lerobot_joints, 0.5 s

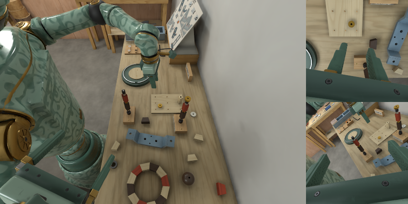R joints -2 50 73 136 -85 111 -31, 261 -328 391, 54 77 -33, 73 -63 -28, 110. L joints 108 4 -94 74 -114 100 8, 524 -39 225, 11 -8 -99, -51 -86 1, 37. Torso joints 339. Base. Camera 367 -473 705, 19 56 -81, 95 -32 0
{"right_j1.pos": -1.8, "right_j2.pos": 50.3, "right_j3.pos": 73.4, "right_j4.pos": 136.5, "right_j5.pos": -85.1, "right_j6.pos": 111.2, "right_j7.pos": -30.8, "right_grip.pos": 100, "left_j1.pos": 107.9, "left_j2.pos": 4.5, "left_j3.pos": -94.3, "left_j4.pos": 74.0, "left_j5.pos": -113.7, "left_j6.pos": 99.9, "left_j7.pos": 8.2, "left_grip.pos": 34, "t1.pos": 339.1, "forward.pos": 0.0, "left.pos": 0.0, "turn_left.pos": 0.0}

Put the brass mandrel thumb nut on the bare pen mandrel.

{"right_j1.pos": -1.8, "right_j2.pos": 50.3, "right_j3.pos": 73.4, "right_j4.pos": 136.4, "right_j5.pos": -85.1, "right_j6.pos": 111.2, "right_j7.pos": -30.8, "right_grip.pos": 100, "left_j1.pos": 96.1, "left_j2.pos": -5.8, "left_j3.pos": -100.2, "left_j4.pos": 49.8, "left_j5.pos": -114.2, "left_j6.pos": 97.7, "left_j7.pos": 11.0, "left_grip.pos": 34, "t1.pos": 339.0, "forward.pos": -0.1, "left.pos": 0.2, "turn_left.pos": 0.0}
